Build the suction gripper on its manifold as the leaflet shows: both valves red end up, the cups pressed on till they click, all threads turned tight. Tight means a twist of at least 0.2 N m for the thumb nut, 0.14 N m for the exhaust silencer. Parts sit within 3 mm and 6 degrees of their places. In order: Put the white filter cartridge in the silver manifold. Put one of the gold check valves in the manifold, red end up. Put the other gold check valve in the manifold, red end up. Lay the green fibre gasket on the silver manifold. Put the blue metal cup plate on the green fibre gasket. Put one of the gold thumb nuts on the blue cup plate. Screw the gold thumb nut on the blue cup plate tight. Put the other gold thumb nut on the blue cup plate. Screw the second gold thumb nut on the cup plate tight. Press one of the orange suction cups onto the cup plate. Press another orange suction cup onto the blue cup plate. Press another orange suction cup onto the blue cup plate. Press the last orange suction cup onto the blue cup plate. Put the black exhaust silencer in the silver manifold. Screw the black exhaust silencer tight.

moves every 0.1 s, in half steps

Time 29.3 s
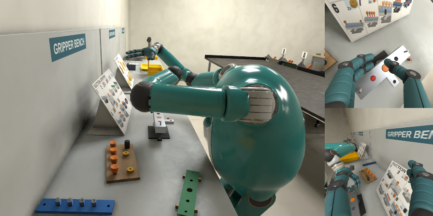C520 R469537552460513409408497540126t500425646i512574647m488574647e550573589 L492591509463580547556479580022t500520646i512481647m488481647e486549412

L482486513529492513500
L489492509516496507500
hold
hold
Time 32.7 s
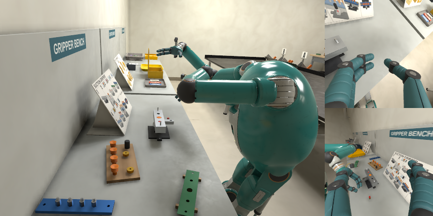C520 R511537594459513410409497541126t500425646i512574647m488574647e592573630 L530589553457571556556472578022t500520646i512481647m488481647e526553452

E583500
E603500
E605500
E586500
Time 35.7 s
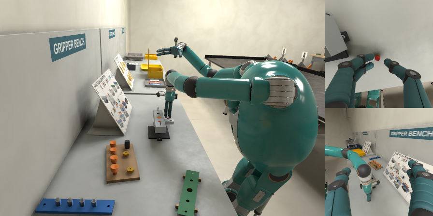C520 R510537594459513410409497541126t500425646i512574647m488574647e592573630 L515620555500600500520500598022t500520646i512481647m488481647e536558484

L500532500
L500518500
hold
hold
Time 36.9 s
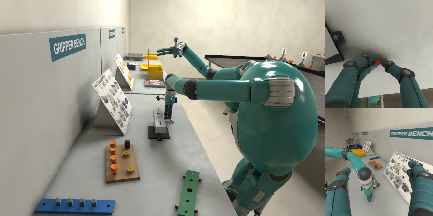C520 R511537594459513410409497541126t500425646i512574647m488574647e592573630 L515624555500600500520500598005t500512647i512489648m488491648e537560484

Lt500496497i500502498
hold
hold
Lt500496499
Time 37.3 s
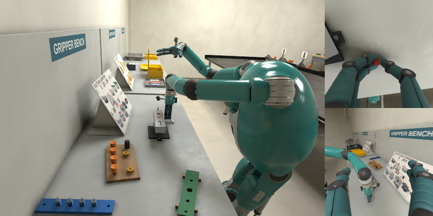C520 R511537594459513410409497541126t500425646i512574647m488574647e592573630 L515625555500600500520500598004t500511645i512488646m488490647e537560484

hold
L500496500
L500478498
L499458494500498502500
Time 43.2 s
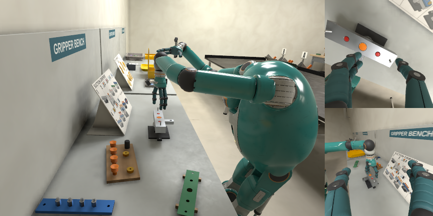C520 R511537594459513410409497541126t500425646i512574647m488574647e592573630 L498593529500600498452501588095t500557651i512444652m488446652e527544461

Lt500518495m500480495
hold
hold
L506498479502498504500t500497499i500503499m500503499
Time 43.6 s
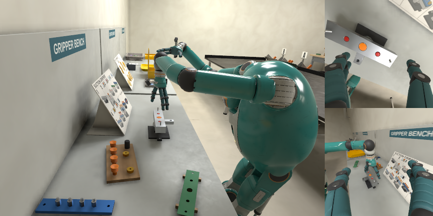C520 R511537594459513410409497541126t500425646i512574647m488574647e592573630 L498593529500600498452501588126t500574646i512427647m488426647e527544461

L511496455507496507500t500489500i500511500m500512500
L518494428511492513500t500489500
L523494411514488519500t500490499i500510499m500511499
L525496401514486521500t500493499i500510499m500510499
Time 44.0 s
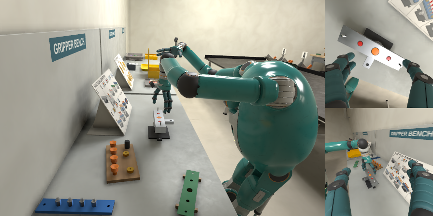C520 R510537594459513410409497541126t500425646i512574647m488574647e592573630 L502591515489599505447490584107t500563646i512438647m488439647e526545440

L527498398514484521500t500494500i500510500m500511500
L527502398510482517500t500494500i500512500m500512500
L527506398507480513500t500494500i500512499m500513498
L525510401505480510500t500493500i500511496m500512494
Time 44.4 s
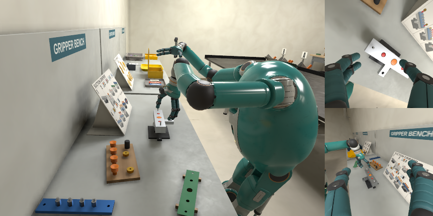C520 R511537594459513410409497541126t500425646i512574647m488574647e592573630 L507592493474596511439475575086t500555646i512452647m488453646e532546413

L525514401503480506500t500492500i500512490m500513488
L523518401500478502500t500491499i500511486m500505493
L523520401500476498500t500491496i500504493m500504493
L524522403499476492500t500491492i500503494m500502495
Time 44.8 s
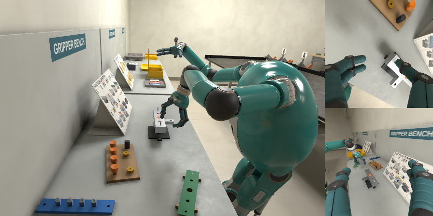C520 R511537594459513410409497541126t500425646i512574647m488574647e592573630 L512595471469595508428472564063t500545645i512466634m488464637e544545394

L523522401497476490500t500490489
L521522401497478488500t500495493
L521522401497478486500t500496494
L522524403496478484500t500498496
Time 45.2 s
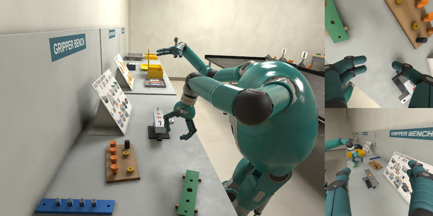C520 R511537594459513410409497541126t500425646i512574647m488574647e592573630 L518600450477597501416479551052t500536634i512467632m488467632e559541380

L522526403498478484500t500499501i500502499m500502499
L521528401500478484500t500501502i500499500m500501500
L521528401500480486500t500499500i500501500
L522528403500482486500t500499497i500499500m500499500
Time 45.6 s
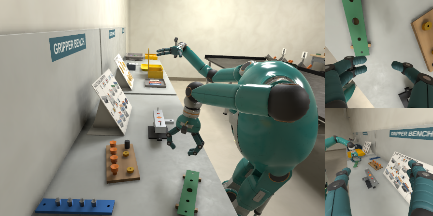C520 R511537594459513410409497541126t500425646i512574647m488574647e592573630 L523606429488599498408490537051t500536634i512467632m488468632e574534372

L522530405500484486500
L519530413503486488500
L516526424503490490500t500500499
L514520440501492492500
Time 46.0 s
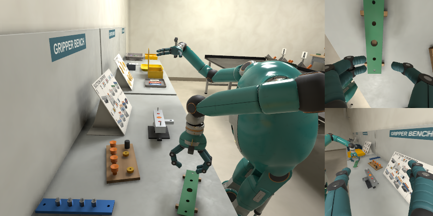C520 R511537594459513410409497541126t500425646i512574647m488574647e592573630 L527612410498600499404498527051t500534631i512467632m488467632e585527370

L509514455501494494500
L505508475
hold
hold
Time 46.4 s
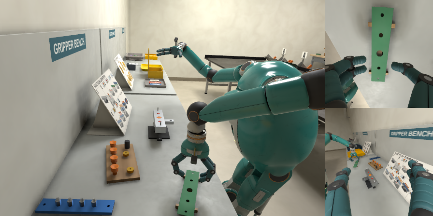C520 R511537594459513410409497541126t500425646i512574647m488574647e592573630 L528614404500600500403500524050t500534631i512467632m488467632e587525370

hold
hold
L498518498
L495536494
L497548494
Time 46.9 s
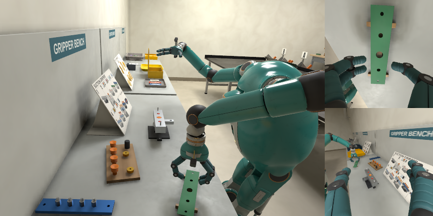C520 R511537594459513410409497541126t500425646i512574647m488574647e592573630 L528618404500600500403500525050t500534631i512467632m488467632e585527369

L498548496
L500542498
L500532500
L500518500
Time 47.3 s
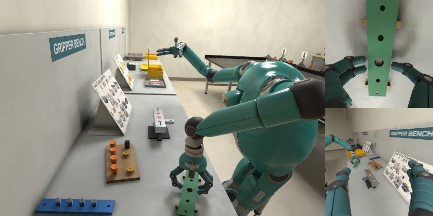C520 R511537594459513410409497541126t500425646i512574647m488574647e592573630 L528627403500600500403500524050t500534631i512467632m488467632e583531369

hold
hold
hold
L500498498500502500500t500492499i500505499m500505499
L500496498t500490499
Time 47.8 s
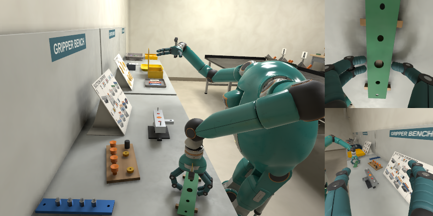C520 R511537594459513410409497541126t500425646i512574647m488574647e592573630 L527628403500600500403500525049t500533631i512467631m488467632e582532369

Li500505499m500505499
Lt500503500i500500499m500500499
Lt500502500i500502500m500502500
Lm500501500
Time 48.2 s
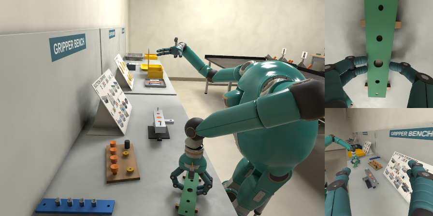C520 R511537594459513410409497541126t500425646i512574647m488574647e592574630 L527627403500600500403500525044t500530630i512470631m488470631e583531369

Lt500496498i500505499m500504499
Li500504499
L498498500
L498484504
L497466512
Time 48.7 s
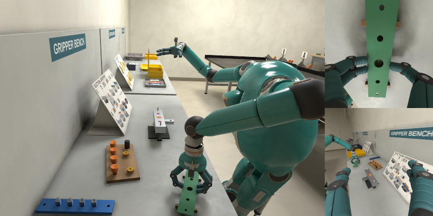C520 R510537594459513410409497541126t500425646i512574647m488574647e592574630 L527625403500600500403500525042t500530630i512471631m488471631e583531369

L494464539500498502500
L491472567500496502500
L489480582500494500500
L487480586500494500500e449530514
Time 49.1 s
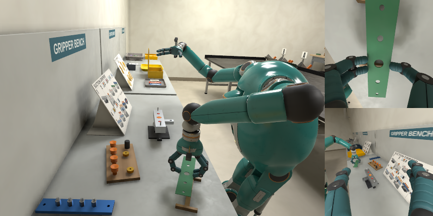C520 R510537594459513410409497541126t500425646i512574647m488574647e592573630 L525619418499600500402500522042t500530630i512471631m488471631e579534370

L489478586500494500500
L489476586500494500500
L491476585502492500500
L489474584502492500500
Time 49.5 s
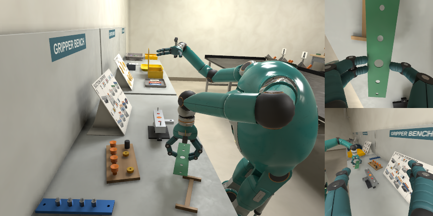C520 R511537594459513410409497541126t500425646i512574647m488574647e592573630 L523614436499600500401499517042t500530630i512471631m488471631e567540374

L489472584500492500500
L489470584500492500500
L491468583500492500500
L491468581500492500500
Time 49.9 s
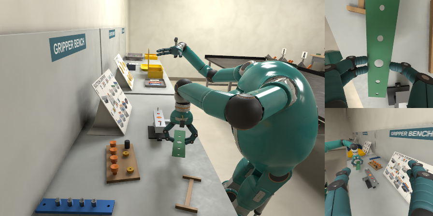C520 R510537594459513410409497541126t500425646i512574647m488574647e592573630 L521607454500600500401500511042t500530630i512471631m488471631e553546384

L489470582500492500500e440506561
L489470582500492500500
L491470583500492500500
L491472583500492500500
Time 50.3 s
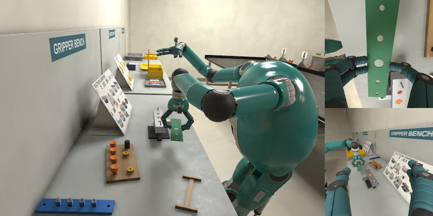C520 R510537594459513410409497541126t500425646i512574647m488574647e592573630 L519600472500600500400500504042t500530630i512471631m488471631e540547398

L491476583500492502500
L489482586500492502500
L489486586500492500500
L489488586502492500500
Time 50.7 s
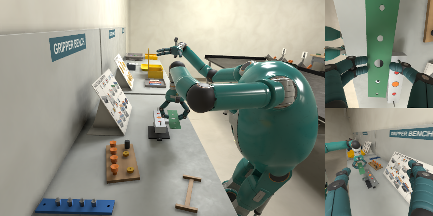C520 R510537594459513410409497541126t500425646i512574647m488574647e592573630 L516597490500600500400500498042t500530630i512471631m488471631e531548415

L489494586502494502500
L491498585500494502500
L490502579500494502500
L491504569
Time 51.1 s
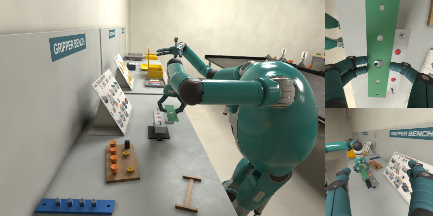C520 R511537595459513410409497541126t500425646i512574647m488574647e592573630 L514596508500600500400500494042t500530630i512471631m488471631e526548433

L494504557500498500500
L495504545500498500500
L497502525
L499500508502500502500
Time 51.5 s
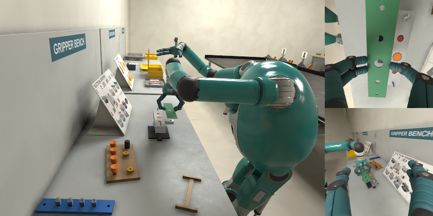C520 R510537595459513410409497541126t500425646i512574647m488574647e592573630 L513597516500600500400500493042t500530630i512471631m488471631e525548443

hold
hold
L480504498
L460510498500498498500
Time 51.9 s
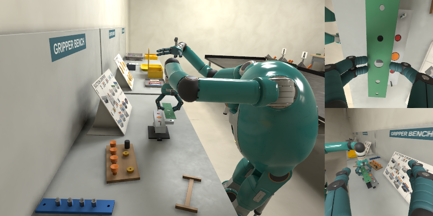C520 R511537594459513410409497541126t500425646i512574647m488574647e592573630 L510598516499600501400500492042t500530630i512471631m488471631e525548442

L449512497498498496500
L449512497
L460516498
L472520497500498500500
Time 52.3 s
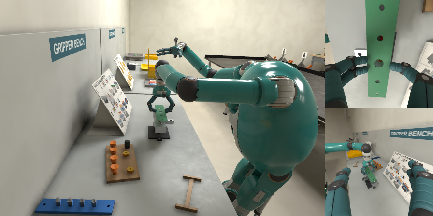C520 R510537594459513410409497541126t500425646i512574647m488574647e592573630 L501601515502600500400501492042t500530630i512471631m488471631e525549445

L486514498
L494504501500500500500
hold
hold
hold
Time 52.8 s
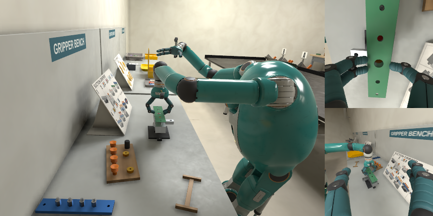C520 R511537594459513410409497541126t500425646i512574647m488574647e592573630 L500602515502600500400502491042t500530630i512471631m488471630e525550446

L500504500
L500508500
L502510500
L502510500t500497499i500504498m500504499
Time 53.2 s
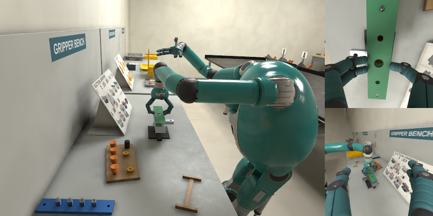C520 R511537594459513410409497541126t500425646i512574647m488574647e592573630 L500603515502600500400502491042t500530630i512471631m488471631e525551446

L500510500
L500510500
L500510500
L500510500
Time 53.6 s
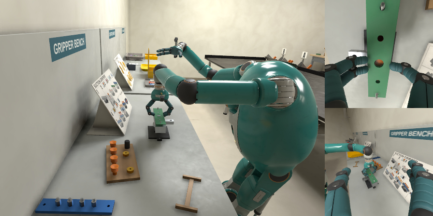C520 R511537594459513410409497541126t500425646i512574647m488574647e592573630 L500606515502600500400502491042t500530630i512471630m488471631e525552446

L500510500
L500508500
L500504502
hold
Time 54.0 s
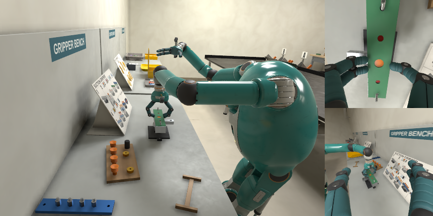C520 R511537594459513410409497541126t500425646i512574647m488574647e592573630 L500607515502600500400502491042t500530630i512471630m488471630e526553446

hold
Lt500497499m500503499
L500498500t500499500i500501500m500501500
Lt500501500i500499500m500499500
L500496500t500502500i500497500m500497500
L500490500t500504501i500496502m500496502
L500482500t500504502i500495504m500495504
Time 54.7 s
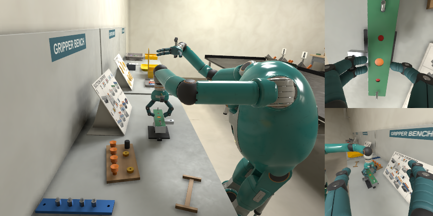C520 R511537594459513410409497541126t500425646i512574647m488574647e592574630 L500606515502600500400502491047t500533630i512468631m488468631e525552446

L500472500t500504503i500497503
L500464500i500498502m500498502
L500462500
L500468500
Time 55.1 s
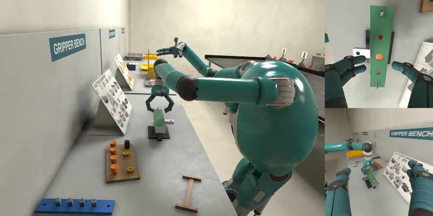C520 R511537594459513410409497541126t500425646i512574647m488574647e592573630 L500598515502600500400502491053t500536633i512466634m488466634e525548446

L500482500
hold
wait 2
Lt500501502i500498502m500498502
Lt500510508i500490508m500490508
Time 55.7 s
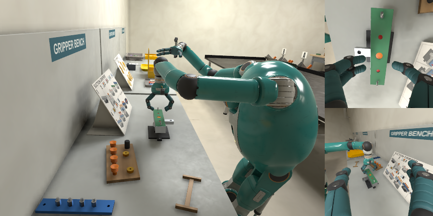C520 R511537594459513410409497541126t500425646i512574647m488574647e592574630 L500597515502600500400502491056t500537634i512464635m488464635e525547446

Lt500524513i500476513m500476513
Lt500531510i500467510m500467510
Lt500526505i500471505m500471505
Lt500516500
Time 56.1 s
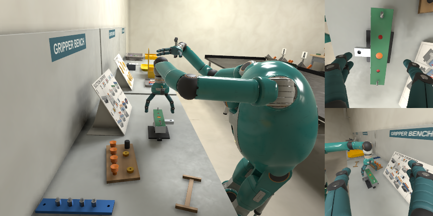C520 R511537594459513410409497541126t500425646i512574647m488574647e592573630 L500597515502600500400502491124t500569646i512429647m488429647e525547446

Lt500509499m500494499
hold
hold
L497492488503498506500t500488500i500509500m500508500
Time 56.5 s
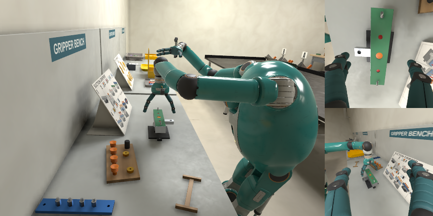C520 R511537594459513410409497541126t500425646i512574647m488574647e592573630 L500597515501600500400501491126t500575645i512426647m488426647e525547446

L495484476505494513500i500512500m500512500
L494478462509490523500t500489500m500512500
L491476451511486529500t500492499i500510499m500511499
L488476443516482533500t500494500i500510500m500511500
